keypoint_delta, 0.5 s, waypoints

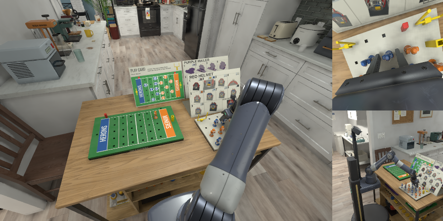R 385 660 615, -11 94 33, 95 -1 32, 44. Base. Head -14 44. Camera 726, 0 69 72, 100 0 0

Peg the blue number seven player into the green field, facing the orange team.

R500502500539499513463500488 B500500500
